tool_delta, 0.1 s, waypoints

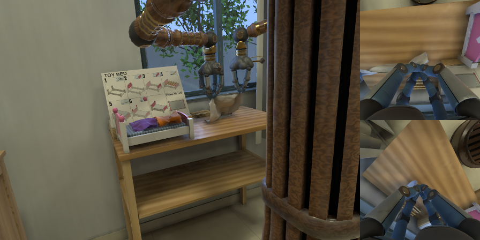R 328 215 1360, 0 100 0, -88 1 -47, 1, tips 0 -7 180, 10 1 183, 0 13 182, -12 -1 179. L 152 225 1293, 0 100 1, -47 1 -88, 4, tips 0 10 179, 10 2 178, 0 -13 179, -13 -2 180. Base. Camera 1144, -2 26 97, 100 8 0

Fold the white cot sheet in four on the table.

R522503511500500500499t500524484i461498474m501463474r531502479 L516514511500500500496t500481487i473498481m499529479r532502478 B500500500
